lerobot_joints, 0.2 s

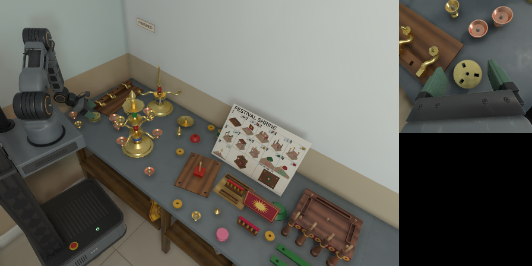R joints -55 54 124 -93 46 -3, 360 196 826, 62 -37 -70, -51 -86 0, 84. Torso joints 575. Base. Camera -99 -1030 1879, 55 46 -70, 71 -70 9
{"j1.pos": -55.1, "j2.pos": 54.4, "j3.pos": 123.7, "j4.pos": -92.5, "j5.pos": 45.8, "j6.pos": -2.8, "grip.pos": 89, "t1.pos": 575.4, "forward.pos": 0.0, "left.pos": 0.0, "turn_left.pos": 0.0}

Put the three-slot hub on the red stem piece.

{"j1.pos": -55.2, "j2.pos": 56.3, "j3.pos": 122.6, "j4.pos": -93.2, "j5.pos": 45.8, "j6.pos": -1.9, "grip.pos": 89, "t1.pos": 575.4, "forward.pos": 0.0, "left.pos": 0.0, "turn_left.pos": 0.0}
